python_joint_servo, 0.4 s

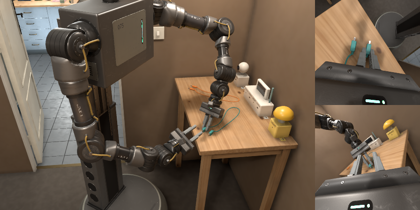R joints 4 6 -41 74 -28 29 23, 395 106 89, 38 91 17, 87 -29 -40, 30. L joints 70 45 -122 99 -31 1 -145, 394 243 16, -10 -42 -90, -98 22 0, 11. Torso joints 866. Base. Camera 721 -839 849, -41 74 -53, 87 49 0
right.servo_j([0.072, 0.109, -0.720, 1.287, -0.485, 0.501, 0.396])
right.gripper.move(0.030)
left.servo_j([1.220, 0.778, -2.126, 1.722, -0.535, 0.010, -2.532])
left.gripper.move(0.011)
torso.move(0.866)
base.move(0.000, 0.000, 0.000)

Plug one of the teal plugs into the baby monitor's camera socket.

right.servo_j([0.072, 0.111, -0.719, 1.287, -0.486, 0.502, 0.397])
left.servo_j([1.356, 0.720, -2.140, 1.793, -0.679, 0.042, -2.382])
left.gripper.move(0.000)
